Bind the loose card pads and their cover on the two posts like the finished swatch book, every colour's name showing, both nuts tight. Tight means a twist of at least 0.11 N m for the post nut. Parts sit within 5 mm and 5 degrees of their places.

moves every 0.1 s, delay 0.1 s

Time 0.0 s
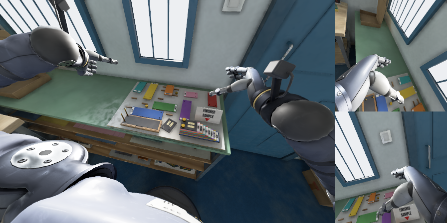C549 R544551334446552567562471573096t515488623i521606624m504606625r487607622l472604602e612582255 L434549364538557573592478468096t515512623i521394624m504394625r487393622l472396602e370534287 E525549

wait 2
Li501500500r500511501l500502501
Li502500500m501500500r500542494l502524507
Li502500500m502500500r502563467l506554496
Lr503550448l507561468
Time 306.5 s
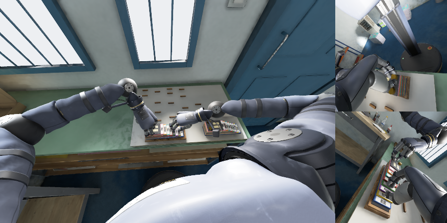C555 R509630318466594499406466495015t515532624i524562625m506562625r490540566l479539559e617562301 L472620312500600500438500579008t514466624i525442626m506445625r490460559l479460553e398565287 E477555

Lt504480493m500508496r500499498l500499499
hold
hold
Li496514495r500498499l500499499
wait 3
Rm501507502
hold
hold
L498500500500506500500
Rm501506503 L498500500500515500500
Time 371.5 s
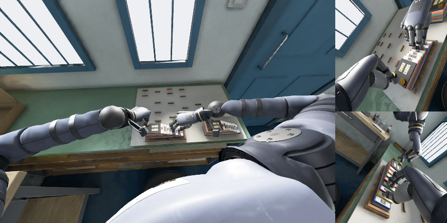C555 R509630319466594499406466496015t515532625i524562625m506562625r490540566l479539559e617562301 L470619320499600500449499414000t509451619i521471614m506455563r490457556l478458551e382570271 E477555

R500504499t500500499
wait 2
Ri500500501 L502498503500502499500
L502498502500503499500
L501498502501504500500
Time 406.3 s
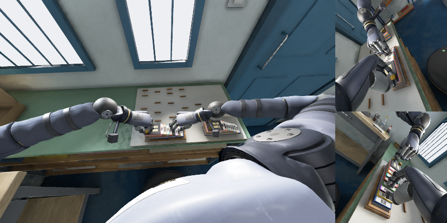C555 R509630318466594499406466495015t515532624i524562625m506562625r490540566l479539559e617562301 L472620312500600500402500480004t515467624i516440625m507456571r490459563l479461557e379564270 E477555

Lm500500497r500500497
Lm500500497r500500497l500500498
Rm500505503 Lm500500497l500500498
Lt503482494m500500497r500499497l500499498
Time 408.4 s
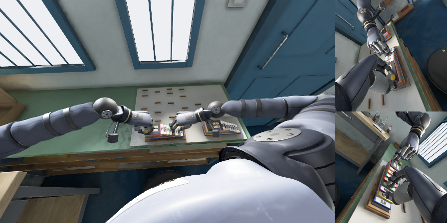C555 R509630318465594499406465495015t515532624i524562625m506561626r490540566l479539559e617562301 L472620312500600500402500480010t516471624i516436625m507456568r490459561l479460555e379564270 E477555

R500505500 Lt497480495i503520494
Lm500500501r500500501
R500504500m500506502 Lt498480494i503519493
Lt500479493i504520492
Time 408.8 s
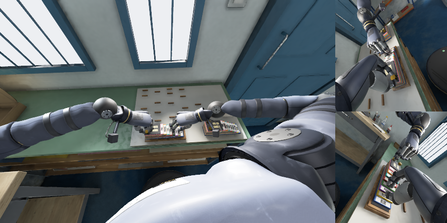C555 R509630318466594499406466495015t515532624i524562625m507562626r490540566l479539559e617562301 L472620312500600500402500480004t513467625i516441625m507456569r490459562l478460556e379564270 E477555

R500505500 Lt500478493
Lt501478493l501500501
Lt501477494
Li501520492
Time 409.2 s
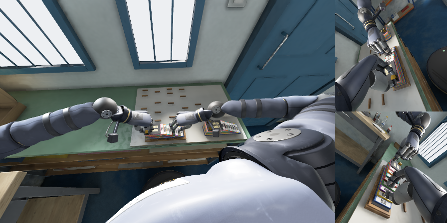C555 R509630318466594499406466495016t515532624i524562625m506562625r490540566l479539559e617562301 L472620312500600500402500480003t513467625i519441626m507456569r490459563l479460557e379564270 E477555

Lt501477495i501520493
Lt491495499i506505500
Lt490497499i506501500
Lt490498498i506499499
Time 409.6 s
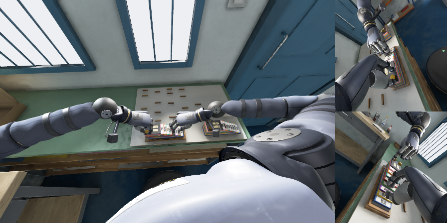C555 R509630318466594499406466495016t515532624i524562625m506562625r490540566l479539559e617562301 L472620312500600500402500480001t509466626i525444626m507456569r490459563l479460557e379564270 E477555

Lt496501499i502497499
R500505500 Lt503505500i496494500
Rm500504502 L499499500t510507500i491493500
R500504500 Lt513506500i488495500
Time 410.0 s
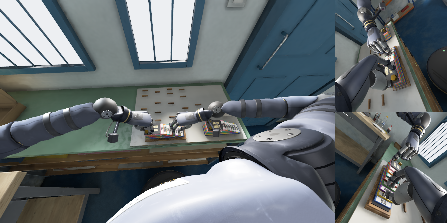C555 R509630318466594499406466495016t515532624i524562625m506563625r490540566l479539559e617562301 L472620312500600500402500480004t504467625i526439625m507456569r490459563l479460557e379564270 E477555

Lt510501499i491500499
Lt505492498i496509498
Lt502483496i501517496
Lt502479494i503520494
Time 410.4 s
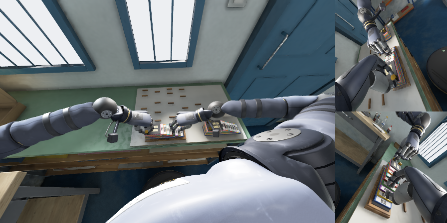C555 R509630318466594499406466495016t515532624i524562625m506563625r490540566l479539559e617562301 L472620312500600500402500480006t516468624i516439625m507456569r490459563l479460557e379564270 E477555

Lt498481494i504520493
Lt498481494
Lt499480493i503520492
Lt500479494
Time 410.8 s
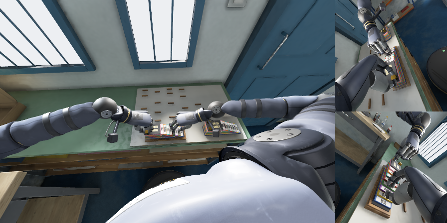C555 R509630318466594499406466495016t515532624i524562625m506563625r490540566l479539559e617562301 L472620312500600500402500480004t513467624i518441625m507456569r490459563l479460557e379564270 E477555

Rm500503502 Lt500478494
hold
Lt501477494i503520493
Lt502477494i504520494
hold
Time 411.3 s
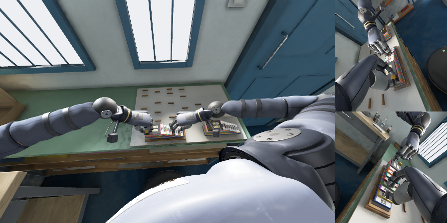C555 R509630318466594499406466495016t515532624i524562625m506562625r490540566l479539559e617562301 L472620312500600500402500480003t513466626i520440626m507456569r490459563l479460557e379564270 E477555

Rt500500501m500503503 Lt490497498i504503499
Lt489500499i504496500
Lt490501499i503495500
Lt499504499i499494500
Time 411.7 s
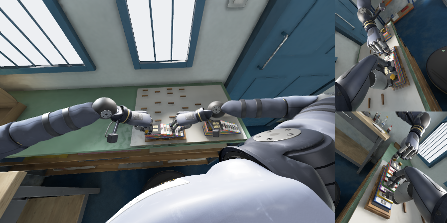C555 R509630318466594499406466495015t515531625i524562625m506561626r490540566l479539559e617562301 L471620312500600500402500480000t503464625i528444625m507456569r490459563l479460557e379564270 E477555

Lt507506500i493493500
Lt512507500i488494500
Lt511503500i489497500
Rm501504502 L500500501t507496499i494505499
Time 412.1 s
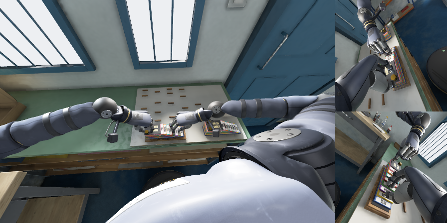C555 R509630318466594499406466495015t515532625i524562625m506562626r490540566l479539559e617562301 L472620312500600500402500480009t511471625i519437625m507456569r490459563l479460557e379564270 E477555

Lt504486497i500514497
Lt502480494i503520494
Lt498481494i504520493
R500504500m500503501 Lt498481494
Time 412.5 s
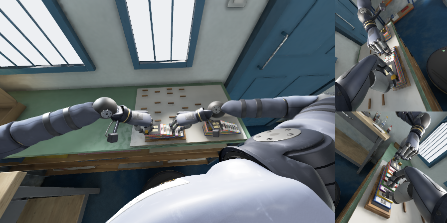C555 R509630318466594499406466495016t515532625i524562625m507562626r490540566l479539559e617562301 L472620312500600500402500480004t515467624i516440625m507456569r490459563l479460557e379564270 E477555

Lt499480494
Lt500479494i502520492
hold
R500504500 Lt500478494
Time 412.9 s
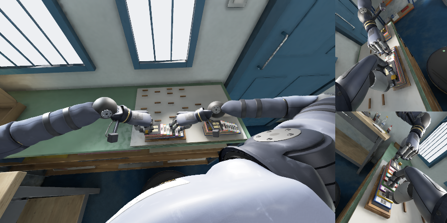C555 R509630318466594499406466495016t515532625i524562625m506562625r490540566l479539559e617562301 L472620312500600500402500480003t513467625i522441625m507456569r490459563l479460557e379564270 E477555

R500505500 Lt502478494i497519492
Lt503478494
Li497519493
Rt500500499 Lt493496499i505503500
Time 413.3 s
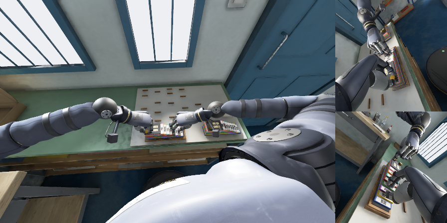C555 R509630318466594499406466495016t515531625i524562625m506562625r490540566l479539559e617562301 L472620312500600500402500480002t511466626i520443625m507456569r490459563l479460557e379564270 E477555

Lt491497499i508501500
Lt491498498i508500499
L500500501t497501499i502497499
Lt504506500i495494500
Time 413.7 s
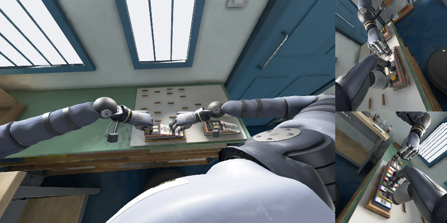C555 R509630318466594499406466495016t515531624i524562625m506562625r490540566l479539559e617562301 L472620312500600500402500480000t502464624i529443625m507456569r490459563l479460557e379564270 E477555

Lt511507500i490493500
R500504500m500503502 Lt512506500i488495500
Rm500503503 Lt509500499i492501499
Lt505490498i498511498
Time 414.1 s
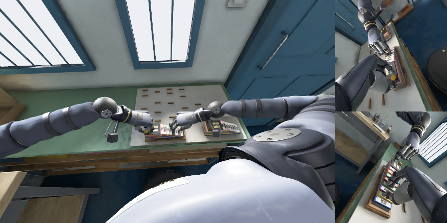C555 R509630318466594499406466495016t515531624i524562625m506562625r490540566l479539559e617562301 L472620312500600500402500480010t513471624i517436625m507456569r490459563l479460557e379564270 E477555

Lt502481495i502519495
Lt502479494i503520494
R501504501 Lt498481494i503519493
Lt498481494
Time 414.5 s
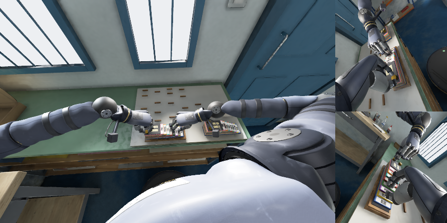C555 R509630318466594499406466495015t515531624i524562625m506561625r490540566l479539559e617562301 L472619312500600501402501480002t515466624i516442625m507456569r490459563l479460557e379564270 E477555

Rm501504502 Li503514494
Lt499486496
Lt499485496i503514494
R500504500 Lt499484496
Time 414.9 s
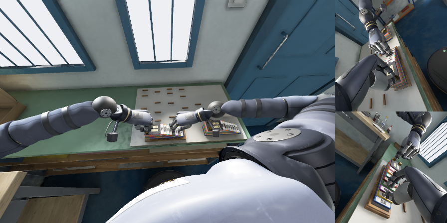C555 R509630318466594499406466495016t515532624i524562625m507562626r490540566l479539559e617562301 L472619312500600501402501480000t515460623i518446624m507456569r490459563l479460557e379563270 E477555

L500505499499501500500
Li500515494
Lt499485495
Lt487503500i506498501
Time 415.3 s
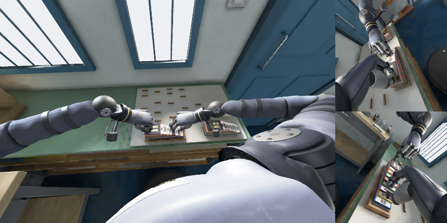C555 R509630318466594499406466495016t515532624i524562625m507562626r490540566l479539559e617562301 L472618313501600501402501480000t516460625i521447625m507456569r490459563l479460557e379563270 E477555

R500503500 L499506499t485505500i508496501
Rm500503501 Lt487506500i506494501
Lt494509499i500493500
R500504501 L498505504t501512500i492493500
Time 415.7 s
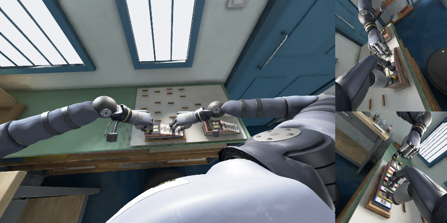C555 R509630318466594499406466495016t515532624i524562625m506562626r490540566l479539559e617562302 L472618312500600500402500480000t510460625i529443625m507456569r490459563l479460557e379563271 E477555

Lt505512500i488494500
Lt505509501i490498500
R500504500 Lt504502500i496506498
Lt503493498i501516496
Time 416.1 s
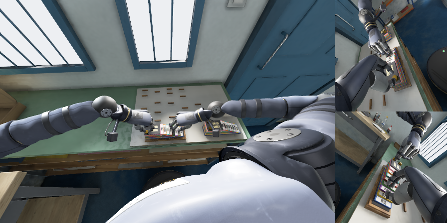C555 R509630318466594499406466495016t515532624i524562625m507563625r490540566l479539559e617562301 L472619312500600500402500481002t514463623i516437625m507456569r490459563l479460557e379563270 E477555

Lt503487496i503520494
Rm499502502 Lt499488497i502516495
R500504501 Lt498488496
Rm500501502 L499504499t498487496i502514494
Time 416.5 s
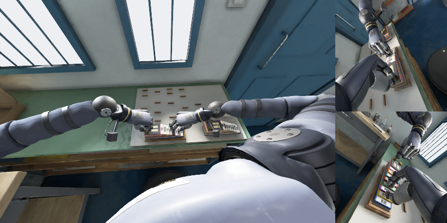C555 R509630318466594499406466495016t515532624i524562625m506563625r490540566l479539559e617562301 L472618312501600500402501480000t514461623i517446624m507456569r490459563l479460557e379563270 E477555

Lt499486495
Lt499485495i503514494
R500505501 Lt500484495i503514494
Lt500484496
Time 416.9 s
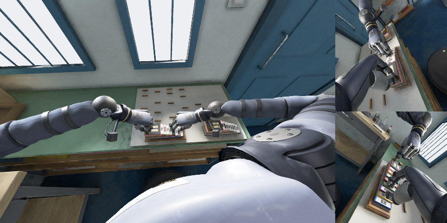C555 R509630318466594499406466495015t515532624i524562625m506562625r490540566l479539559e617562301 L472618313501600501402501480000t515460623i518446624m507456569r490459563l479460557e379563270 E477555

Li502515494
hold
Lt489503500i505499501
Rm500503502 Lt488505500i505495501
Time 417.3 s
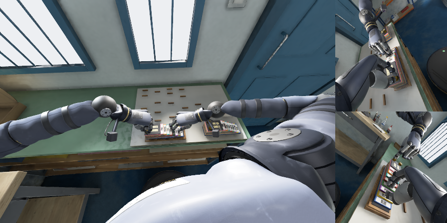C555 R509630318466594499406466495015t515532624i524562625m506561625r490540566l479539559e617562301 L472618312500600500402500480000t513459624i525449624m507456569r490459563l479460557e379563271 E477555

Lt489507500i504493501
Lt493509500i500493500
Lt500511500i494493500
Lt506512500i490493500
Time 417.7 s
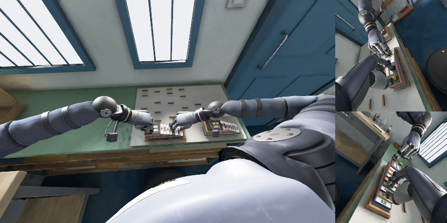C555 R509630318466594499406466495015t515532624i524562625m506562625r490540566l479539559e617562301 L472618312500600500402500481000t508461624i527441625m507456569r490459563l479460557e379563271 E477555

Lt508511501i489495500
Lt506505501i493503499
R501504501 Lt504492499i498513498
Lt502481495i502520495
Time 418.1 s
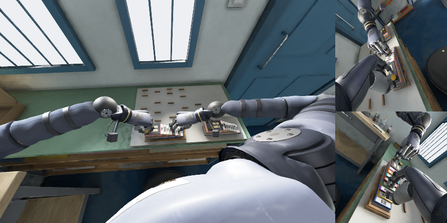C555 R509630318466594499406466495015t515532624i524562625m506562625r490540566l479539559e617562301 L472619312500600500402500481007t515469624i516438625m507456569r490459563l479460557e379564270 E477555

Lt498481495i504520494
hold
Li503515494
Lt498487495
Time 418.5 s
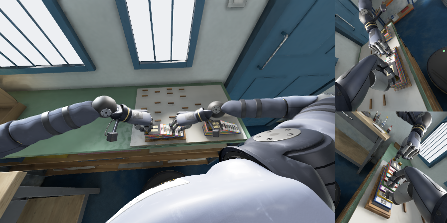C555 R509630318466594499406466495016t515532624i524562625m506562626r490540566l479539559e617562301 L472619313501600500402501480000t515461623i518446624m507456569r490459563l479460557e379563270 E477555

Lt498486495i501514493
Rm500503501
Lt499485495i501515493
R500504501
Lt499485495
R500504501 Lt501488497i500512495
Rm500502501 Lt497495499i501506498
R500505501 Lt491504500i504497500
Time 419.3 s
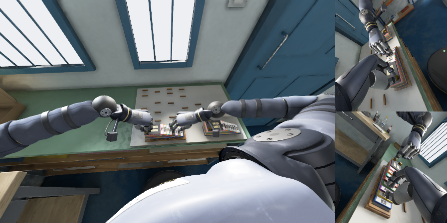C555 R509630318466594499406466495016t515532624i524562625m506562625r490540566l479539559e617562301 L472618313501600501402501480000t515460624i521446624m507456569r490459563l479460557e379563270 E477555

Rm500502502 Lt489508500i505493501
Lt492509500i502492501
Rm501502502 Lt497511501i497493501
Lt502511501i493495500
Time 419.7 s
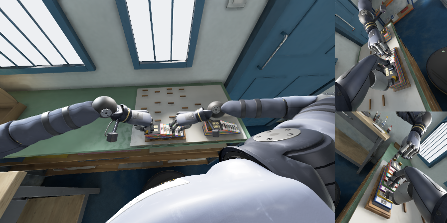C555 R509630318466594499406466495016t515532624i524562625m506562625r490540566l479539559e617562301 L472618312500600500402500480000t510461623i525439625m507456569r490459563l479460557e379563271 E477555

Lt504510501i493497500
Lt500501500i501501500
Lt500505502i499500501m500500503r500500502l500500501
Lt502508502i497499500m499500505r500501503l500501503
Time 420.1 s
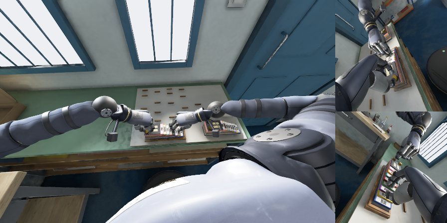C555 R509630318465594499406465495016t515532624i524562625m507562625r490540566l479539559e617562301 L472619312500600500402500481001t513462622i520437625m507456570r490459563l479460557e379563270 E477555

Rm500502502 Lt503506503i495499500
Lt502502502i497505499
L499503500i499504500
Rm499502502 L499502500t501500501i500505500
